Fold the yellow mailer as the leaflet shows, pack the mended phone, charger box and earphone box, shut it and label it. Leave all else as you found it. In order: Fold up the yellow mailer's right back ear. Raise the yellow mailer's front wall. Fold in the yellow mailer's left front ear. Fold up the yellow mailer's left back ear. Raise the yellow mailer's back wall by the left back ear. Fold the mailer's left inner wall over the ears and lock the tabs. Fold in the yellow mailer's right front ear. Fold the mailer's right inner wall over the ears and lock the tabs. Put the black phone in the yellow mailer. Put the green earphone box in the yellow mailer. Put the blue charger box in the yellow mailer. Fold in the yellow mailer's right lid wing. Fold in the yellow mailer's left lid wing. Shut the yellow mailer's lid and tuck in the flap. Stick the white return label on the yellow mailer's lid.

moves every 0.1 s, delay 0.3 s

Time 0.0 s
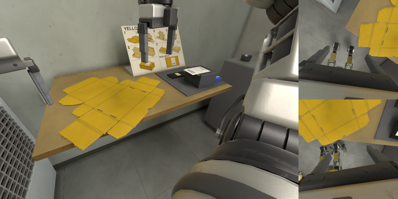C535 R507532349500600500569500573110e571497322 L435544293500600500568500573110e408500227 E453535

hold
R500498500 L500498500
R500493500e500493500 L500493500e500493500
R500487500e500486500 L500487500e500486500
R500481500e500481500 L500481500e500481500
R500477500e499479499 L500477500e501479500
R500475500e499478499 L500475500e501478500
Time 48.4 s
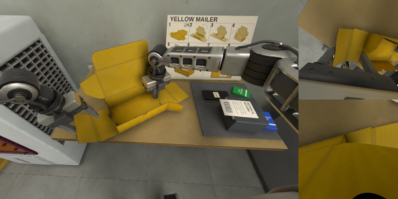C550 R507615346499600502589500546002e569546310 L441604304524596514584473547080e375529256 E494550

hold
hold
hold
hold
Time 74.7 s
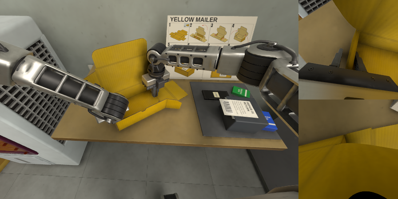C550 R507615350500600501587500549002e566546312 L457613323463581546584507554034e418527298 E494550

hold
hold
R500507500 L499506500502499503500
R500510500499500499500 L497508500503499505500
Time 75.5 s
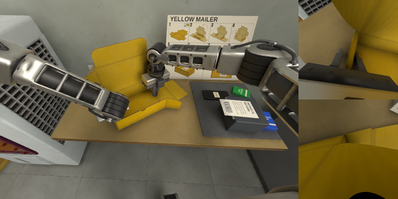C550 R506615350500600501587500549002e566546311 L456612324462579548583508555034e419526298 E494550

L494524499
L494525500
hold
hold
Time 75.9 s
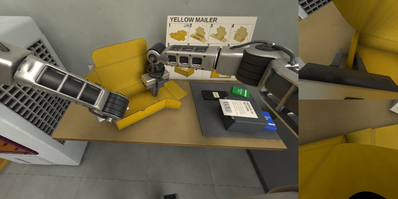C550 R506615351500600501587500549002e565546312 L457613325463580547584507554034e418527298 E494550

L493523500504499506500
hold
hold
R503496498498500499523 L496519501504502503500
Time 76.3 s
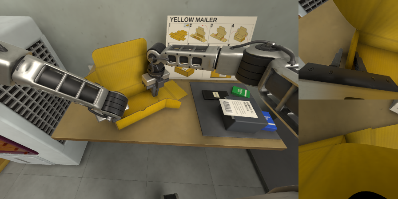C550 R506615351500600501587500549002e565546312 L457613324465582545584506554034e417527298 E494550

R505475495 L499515501505504499500
R504456494500499500500 L499512501506503499500
R506452491 L498510501505502501466
R513463481 L498511500504502502500
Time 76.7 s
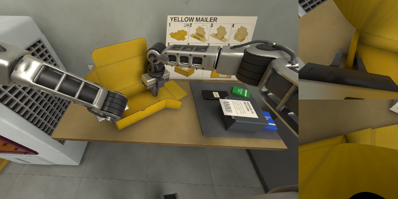C550 R507615349500600500587500549011e566546311 L457613324467582546585505553034e416527297 E494550

R518475469499500500475 L497511500
R522487461
R522496459
R522503457
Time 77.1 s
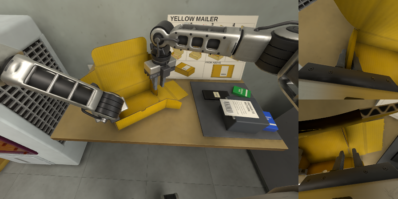C550 R511596343500600500587500550025e574536310 L459613324472583549587499550010e415526296 E494550

R520509458
R516523468
R510537481
R505547493
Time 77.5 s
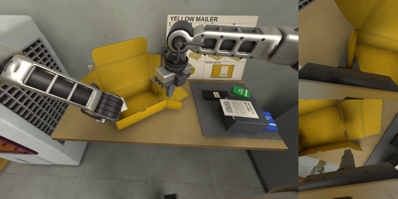C550 R520593326500600500587500550000e589535304 L458613324473583549587499549009e414526296 E494550

R503546504
R508530524500500500500
R514513541
R510503543e495496504
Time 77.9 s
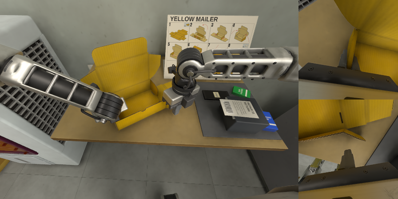C550 R525606316500600500587500550000e595542300 L458613324473583549587499549009e414526296 E494550

R501501537e488496508
R491500532
R484501528
R477501521
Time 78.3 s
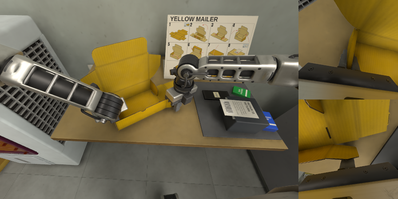C550 R529614329500600499587500550000e593544301 L458613324473583549587499549009e414526296 E494550

R472501514
R470501505
R471501498
R475501491
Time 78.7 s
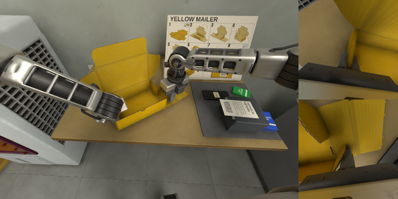C550 R523614341500600499587500550000e584544306 L458613324472583549587500550009e414526296 E494550

R478501486
R483501482
R488501480
R493501480
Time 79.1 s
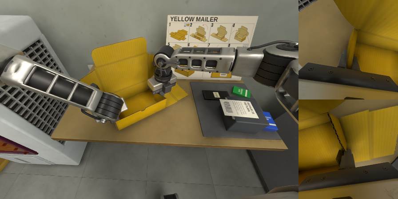C550 R511614340500600500587500550000e574545309 L458613324472583549587499550009e414526296 E494550

R497498484
R500481495
R501463508
R506457517499502500500
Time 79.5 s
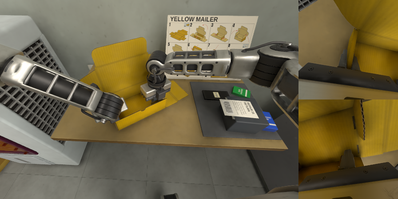C550 R506614332500600500587500550000e573546309 L458613324472583549587500550009e414526296 E494550

R512463522499505500500
R522477528499508501500
R530491533499512502540
R532504535498513502540
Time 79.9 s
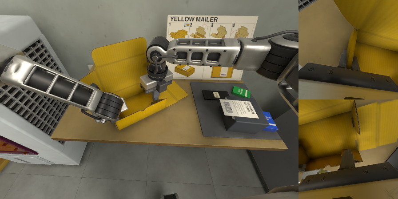C550 R507601334500600500587500549000e575540310 L458613324472583549587499550009e414526296 E494550

R531512535498513502540
R528521533499513501540
R526528531499512501500
R523533529499512501500
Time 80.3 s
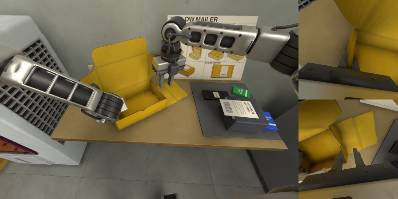C550 R518595346497600498594503534040e580537308 L458613324472583549587500550009e414526296 E494550

R521533527499511501500
R512530517500506500500
R502525505
R494515498
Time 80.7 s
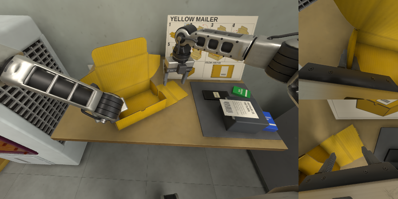C550 R530606360495600496599506516080e580542308 L458613324472583549587500550009e414526296 E494550

R492505496
R488504494499500500500
R486503492
R487498493498500504500
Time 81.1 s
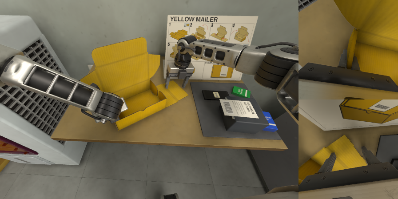C550 R533615364495600497599505510081e577547308 L458613324473583549587499550009e414526296 E494550

R488492494496500507500
R486483493495500509500
R483476492494500510500
R477472489493500511500
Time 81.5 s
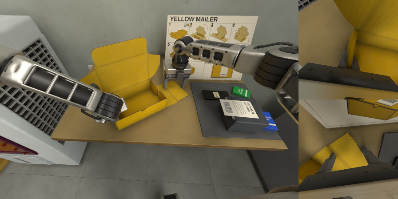C550 R531615362496600498599504510082e577547308 L458613324472583549587500549009e414526295 E494550

R476475488493500511500
R489488496494500509500
R508505507495501508500
R519525513497501506500
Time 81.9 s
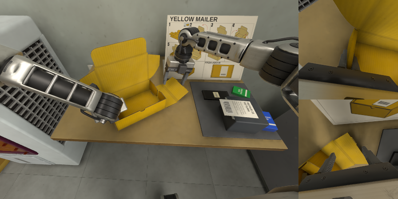C550 R529606361486599492598515510082e578544308 L458613324472583549587500549009e414526296 E494550

R519536512498500504500
R511527507499500502500
hold
hold
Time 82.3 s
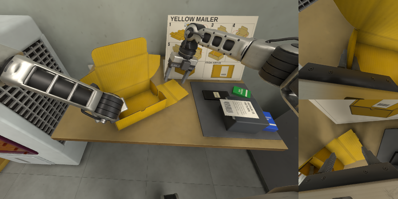C550 R531606362476596486597525508080e579546308 L458613324472583549587500549009e414526296 E494550

R495502498499500502500
R490501494498501504500
R490498491496500507500
R494496492494500509480
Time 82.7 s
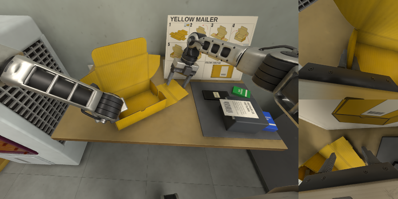C550 R534613364475596485596527508080e577549308 L458613324472583549587500549009e414526296 E494550

R498494494493500510500
R491494492493500511478
R491497492494500510500
R492500492495500509485
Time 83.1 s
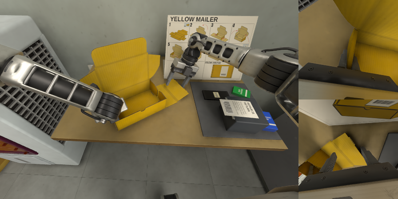C550 R532611362467593481594534506062e579550307 L458613324472583549587500549009e414526296 E494550

R496503495
R500505497499500501484
R501503499
R503498501
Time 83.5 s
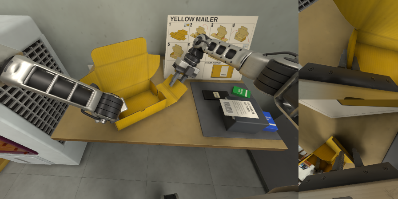C550 R529610358454585474587549502025e580552306 L458613324472583549587500549009e414526296 E494550

R499486499501501496500
R494474497503501492497
R485468492504500491500
R477468489504500492500e504478503
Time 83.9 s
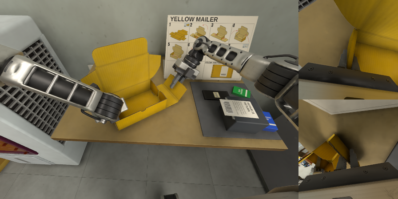C550 R529610357452583473586550503011e580553305 L459613324473583550587499549009e414526296 E494550

R469477488501500499500
R463487489497499506539
R460492486496497509500
R459494483498495510540
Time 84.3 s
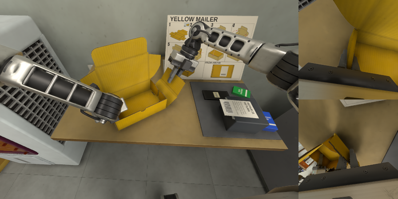C550 R523597353462590478591540506011e584545306 L458613324473583550588499548009e414526296 E494550

R464494481501494508516
R471498483503493504500
R479505487505493499500
R482513489506492497500
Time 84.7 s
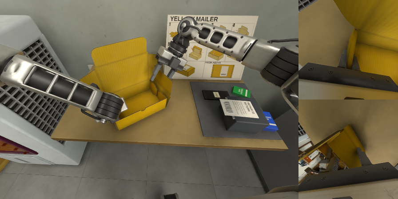C550 R507592347454585474586549510053e580546307 L458613324472583549587500550009e414526296 E494550

R494516494507493494500
R509516501508494491460
R511513503505497493460
R504508502501499499473
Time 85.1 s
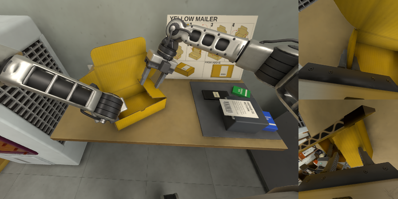C550 R499592342458588476585547523061e577546308 L458613324472583549587500550009e414526296 E494550

R500505501
hold
R500504501499500500500
hold
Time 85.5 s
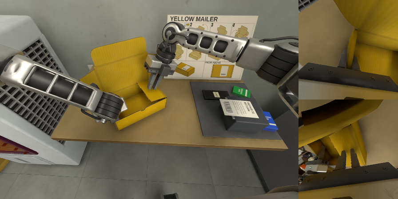C550 R502596342468593482588536531015e577544308 L458613324472583549587500550009e414526296 E494550

hold
hold
R500501502504497493500
R501499503508495487497
R506500507510494485500
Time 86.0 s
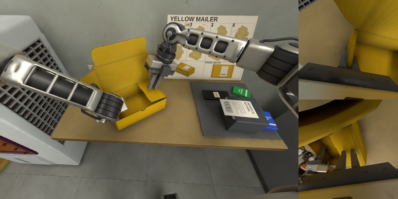C550 R502596342467593482588537531015e577545308 L458613324472583549587500550009e414526296 E494550

R514502510510495484533
R517502511509495484500
R515503511509495485540
R507509510512494490536
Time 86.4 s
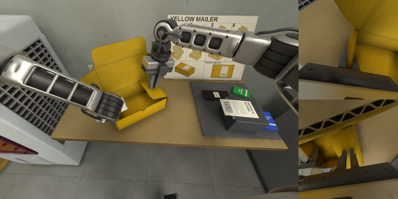C550 R504595343486599492590517540012e574540310 L458613324472583549587500550009e415526296 E494550

R500515508515494496531
R493519505516496502500
R489521502516498507475
R491522503516498509500
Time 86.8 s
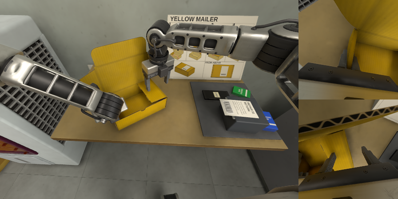C550 R509597347504600508587493548085e571537311 L458613324472583549587500550009e415526296 E494550

R497520507516498510467
R500514511514500511500
R503509513512502512479
R502508512510500513500
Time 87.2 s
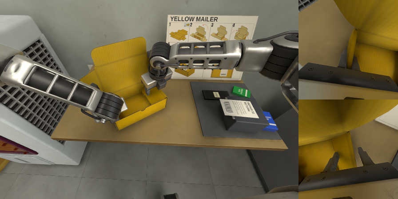C550 R505606348493594532586490550045e576541309 L458613324472583549587500550009e415526296 E494550

R501512510508498511490
R501513508505499505492
hold
R500510504500501499500
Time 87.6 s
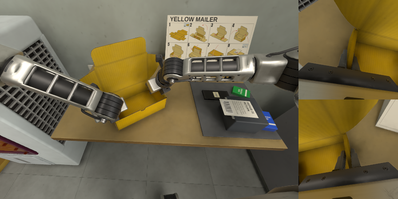C550 R505608352474584547587499550014e585546305 L458613324472583549587500550009e414526296 E494550

R501509503
R501512503500500499497
R502516504500501498500
R502520504
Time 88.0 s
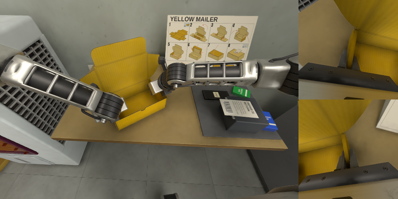C550 R505609352471582550587500550010e588548303 L458613324472583549587500550009e414526296 E494550

R504523505499502497503
R504523505
R502515506500502498500
R502516506501502499500
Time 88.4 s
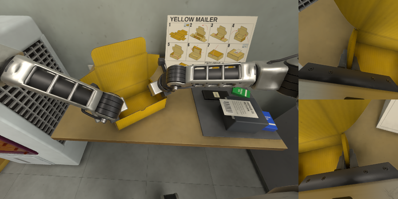C550 R505611353472581551587499550012e588549304 L458613324472583549587500550009e414526296 E494550

R502518507502501500500
R502519508503501500500
R503519508503502500500
R503520508
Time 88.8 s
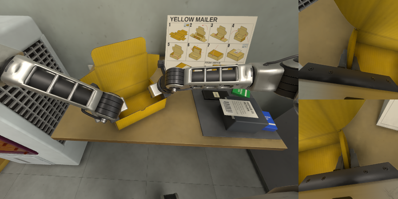C550 R506613353473582551587498549013e587550304 L458613324472583549587500550009e414526297 E494550

hold
hold
hold
R501512504500500501496 L498508500
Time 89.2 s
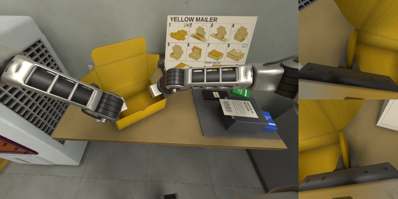C550 R506613353473581552587498549013e587550304 L458613325472583549587500550009e414526297 E494550

R501506500498500502500 L498505500503501503500
R503505498499504501500 L497504503503504503500
R506504496501508501497 L496504507503508503500
R507504495502510500500 L495504509503511503500
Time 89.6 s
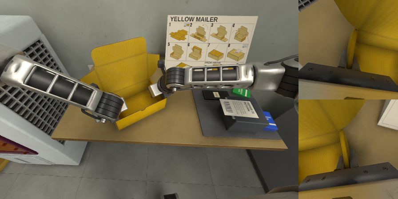C550 R505613352472583549587499550010e587549303 L458613324472583549587500550009e415526296 E494550

R506504495501510500500 L495504509502510502500
R504505498501507500500 L496504506502507502500
hold
R502505501
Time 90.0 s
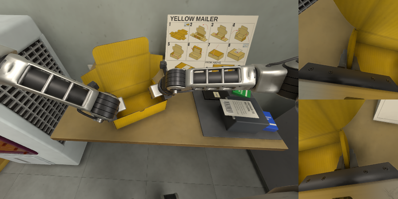C550 R507612349477583551591500541009e588550302 L458612326477582552591500541009e413525295 E494550

hold
R501505501501501500517 L498504501502501502517
R501503502 L497503503
R500499502500500500500 L498499504501500501500
R502485498494500497500 L500486500495500498500
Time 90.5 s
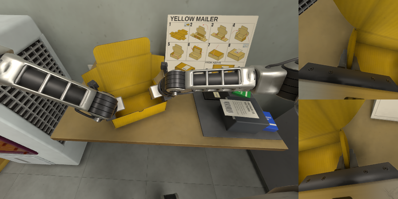C550 R508612349478582552592500538009e588551302 L457612327478582553592500538009e412524294 E494550

R504468493489500495500 L504470492489500495500
R505457486485500494500 L506459485486500494500
R508459485484501494540 L506459483485499493504
R513473492488507497540e503478501 L501471487489495490500
